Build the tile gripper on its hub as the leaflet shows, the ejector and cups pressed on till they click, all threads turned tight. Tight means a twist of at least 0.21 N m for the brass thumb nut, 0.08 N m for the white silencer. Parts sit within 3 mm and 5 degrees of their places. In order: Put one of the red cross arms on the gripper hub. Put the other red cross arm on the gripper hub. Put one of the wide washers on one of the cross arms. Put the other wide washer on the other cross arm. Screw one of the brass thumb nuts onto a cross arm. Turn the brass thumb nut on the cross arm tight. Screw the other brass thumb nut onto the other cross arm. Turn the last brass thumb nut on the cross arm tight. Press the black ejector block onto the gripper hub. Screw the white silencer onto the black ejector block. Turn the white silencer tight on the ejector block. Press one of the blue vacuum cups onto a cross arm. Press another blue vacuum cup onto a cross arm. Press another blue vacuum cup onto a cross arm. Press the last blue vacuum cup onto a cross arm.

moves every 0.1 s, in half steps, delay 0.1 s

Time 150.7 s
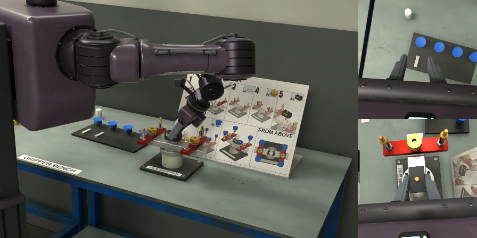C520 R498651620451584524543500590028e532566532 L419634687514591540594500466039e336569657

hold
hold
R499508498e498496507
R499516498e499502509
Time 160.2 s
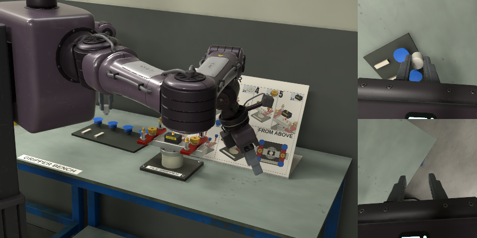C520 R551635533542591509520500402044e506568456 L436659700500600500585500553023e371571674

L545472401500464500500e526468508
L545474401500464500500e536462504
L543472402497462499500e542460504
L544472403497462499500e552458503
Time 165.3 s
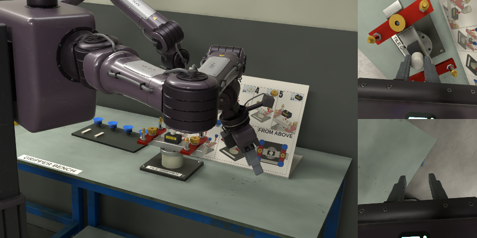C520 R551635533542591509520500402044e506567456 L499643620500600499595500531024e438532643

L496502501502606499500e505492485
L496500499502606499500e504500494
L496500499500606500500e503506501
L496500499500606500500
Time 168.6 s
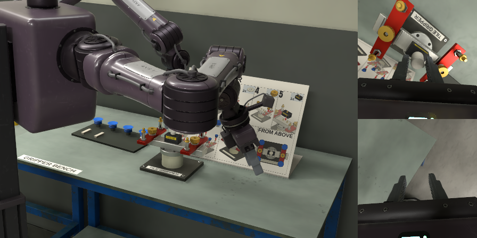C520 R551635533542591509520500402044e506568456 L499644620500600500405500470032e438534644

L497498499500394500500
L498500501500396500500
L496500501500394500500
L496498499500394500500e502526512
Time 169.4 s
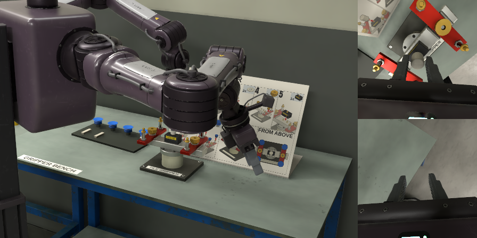C520 R551635533542591509520500402044e506568456 L499643620500600499534499406032e437547652

L497500499500396500500e504512501
L497498499500396500500e506500494
L497498499501394502500e504496494
L496498499500394500500e505504496
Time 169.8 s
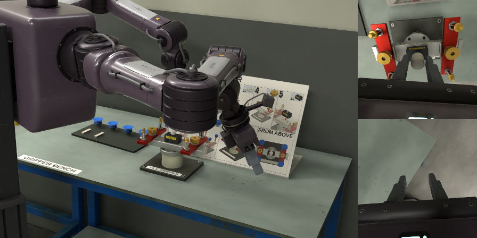C520 R551635533542591509520500402044e506568456 L499644620500600500591500459032e437548653

L498498501500394500500e502502499
L496500501500394500500e504506499
L496498501500394500500e505502496
L496498499500394500500e503500497
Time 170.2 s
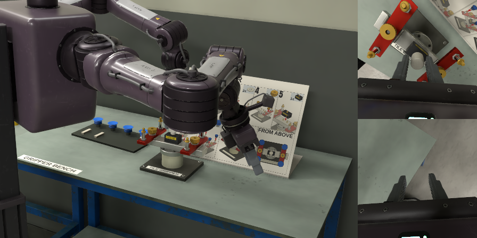C520 R551635533542591509520500402044e506567456 L499644620500600500593500538032e437549653

L497498499500394500500e503500497
L497500499500394500500e505504496
L498498501500394500500e503500497
L496498501500402500500e503500497
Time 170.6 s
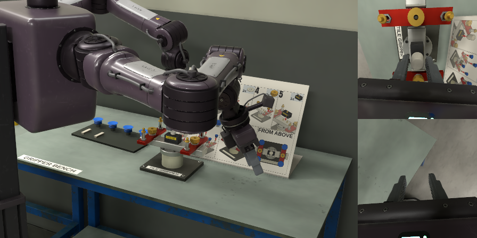C520 R551635533542591509520500402044e506568456 L499644620500600500537500593032e437549653

L496498501500438500500
hold
hold
L497500499500500500497
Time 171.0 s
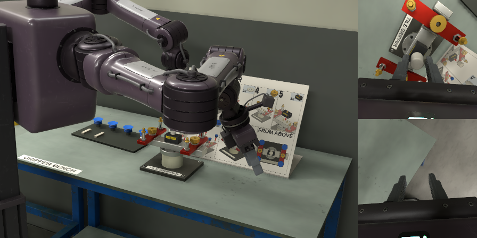C520 R551635533542591509520500402044e506568456 L499643620500600500500500600032e437549653

hold
hold
L496498501499502498496
hold
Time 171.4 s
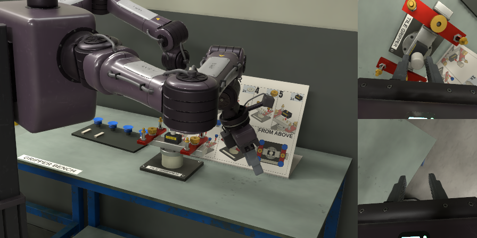C520 R551635533542591509520500402044e506568456 L499644620500600500500500600030e437549653

L498498501500500500497
L497498499
L498500501500500500497
hold
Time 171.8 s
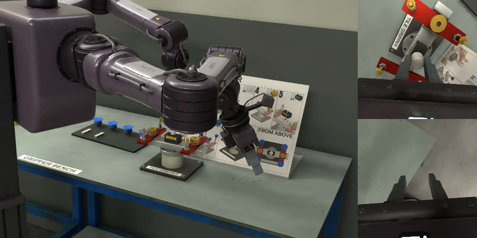C520 R551635533542591509520500402044e506568456 L499643620500600500500500600024e437549653

L496500501
L496500501500506500500
L496500501500542500500
L496500501500582500500e504478488
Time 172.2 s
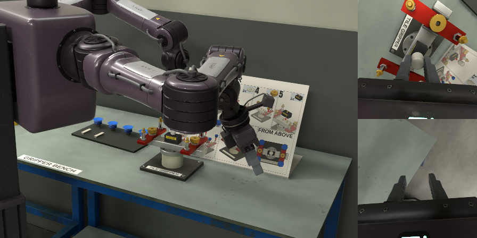C520 R551635533542591509520500402044e506568456 L499643620500600500514500599024e437548653

L496500501500600500500
L496500501500604500500
L496500501500604500500e505474483
L496500501500604500500
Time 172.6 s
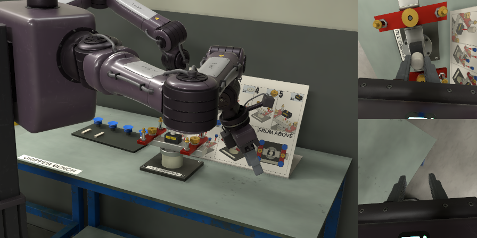C520 R551635533542591509520500402044e506568456 L499643620500600500579501561024e437542650

L496500501502604499500e505470479
L496500501499604498500
L496500501500604500500
L496500499502604499500e507470472
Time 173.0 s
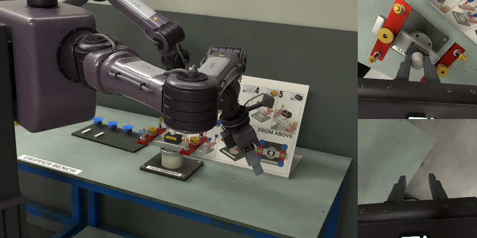C520 R551635533542591509520500402044e506567456 L499644620500600499599500487024e438536646

L496500501502602499500
L496500501500602500500
L496500501500604500500e503490486
L496500501500604500500e503502497
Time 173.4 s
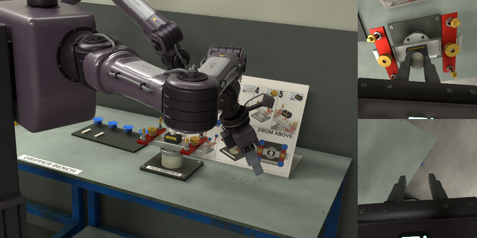C520 R551635533542591509520500402044e506567456 L499644620500600500561500421024e438531642

L496500501500602500500e503502497
L496500501500602500500e503500497
L496498501500604500500e503504501
L496498501500604500500e503502497
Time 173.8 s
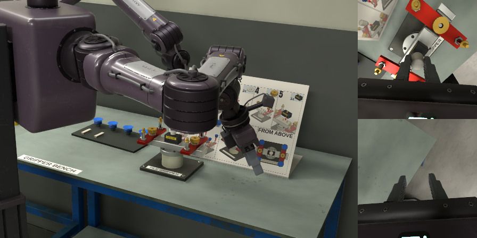C520 R551635533542591509520500402044e506567456 L499644620500600500487500401024e439531642

L496498501500604500500e502500495
L496498501499604498500e503504501
L496498501499602498500e502500499
L496498501500602500500e504500494
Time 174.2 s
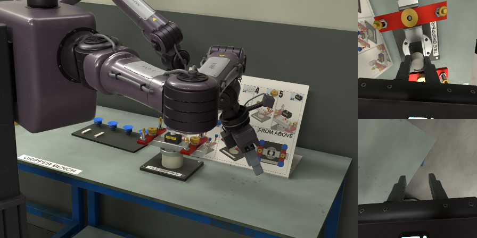C520 R551635533542591509520500402044e506567456 L499644620500600499420500439024e438531641

L496498501502604499500e504504499
L496500501500604500500e503502497
L496500501500604500500e504500494
L496500501500602500500
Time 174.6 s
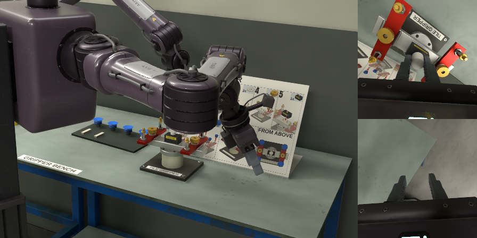C520 R551635533542591509520500402044e506568456 L499644620500600500401500514024e438530641

L496500501500602500500
L496498501502596499500
L496498501502560499500
L496498501500522500500
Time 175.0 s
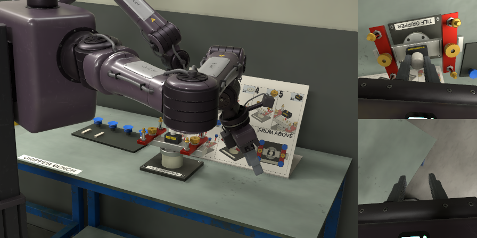C520 R551635533542591509520500402044e506568456 L499644620500600500429500570024e439526636

hold
hold
L496498501502498499508
hold
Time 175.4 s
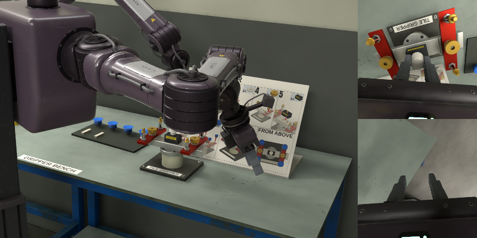C520 R551635533542591509520500402044e506567456 L499644620500600500430500572024e439526636

hold
hold
hold
hold
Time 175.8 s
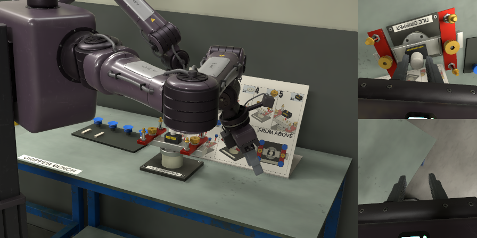C520 R551635533542591509520500402044e506567456 L499644620500600500430500571032e439526636

L497500499500492500500
L497500499500456500500
L498498501500418500500
L498498501500400500500
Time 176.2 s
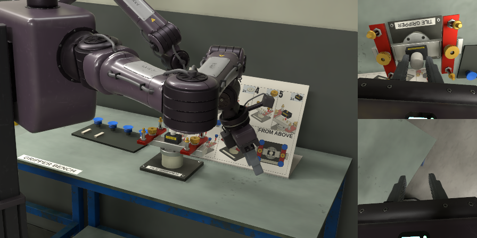C520 R551635533542591509520500402044e506568456 L499644620500600500411500545032e439529639

L497500499500398500500
L496500499499398498500
L496498499499396498500
L497498499500396500500
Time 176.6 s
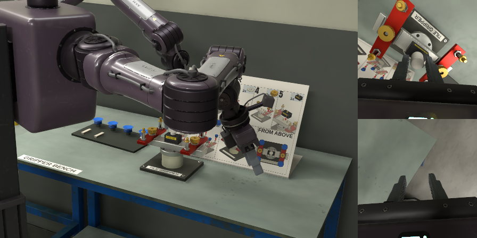C520 R551635533542591509520500402044e506568456 L499644620500600500405500469032e438535645

L498498501500398500500
L498500501500398500500
L498500501500396500500
L496498499500396500500
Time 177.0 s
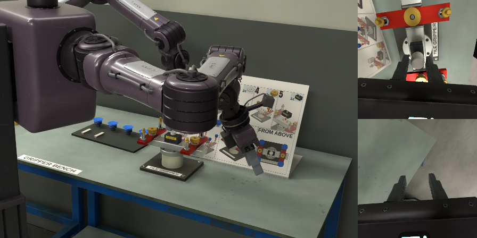C520 R551635533542591509520500402044e506568456 L499644620500600500455500411032e438542650

L496498499500398500500e501524510
L497500499500398500500
L497500499500398500500
L496500501500396500500
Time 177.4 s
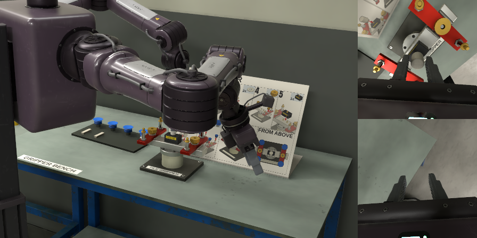C520 R551635533542591509520500402044e506567456 L499644620500600500531500405032e437548652

L496498501500396500500e504508499
L496498499500396500500
L497498499500398500500e504496494
L497500499500396500500
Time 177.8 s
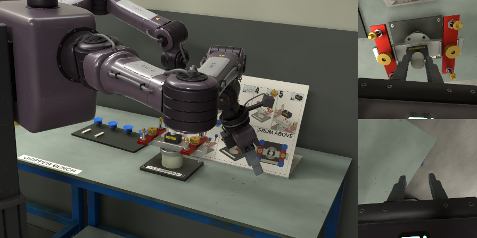C520 R551635533542591509520500402044e506568456 L499644620500600499589500455032e437549653

L498498501500396500500e504496494
L496500501500396500500
L496498501500398500500e503498497
L496498499500398500500e505500496
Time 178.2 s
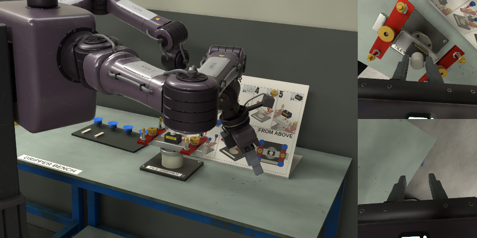C520 R551635533542591509520500402044e506568456 L499644620500600500595500532032e437549653

L497496499500398500500e504496494
L497500499500396500500e505504496
L498500501500396500500e503500497
L496498501500396500500e502504499
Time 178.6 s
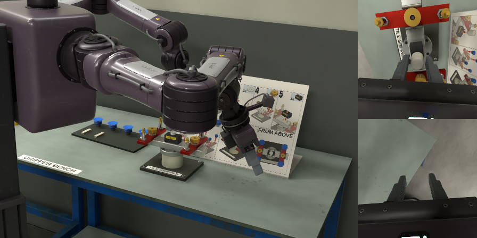C520 R551635533542591509520500402044e506567456 L499644620500600500544500590032e437549653

L496498499500404500500e503498497
L496500499498440501500
Le502492495
L496498501500496500500
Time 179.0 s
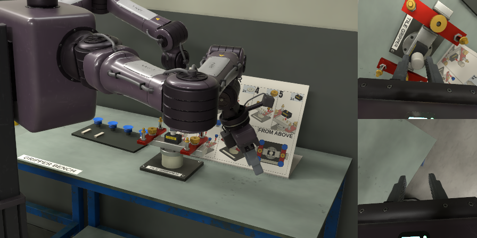C520 R551635533542591509520500402044e506567456 L499644620500600499500501600032e437548653

L498498501502500499497
hold
hold
L496498501499500498496
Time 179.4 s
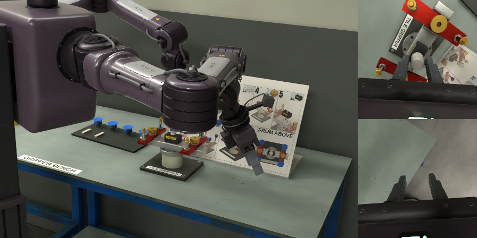C520 R551635533542591509520500402044e506567456 L499644620500600500500500600029e437547652

hold
L497498499500500500497
L497498499
L498498501500500500497
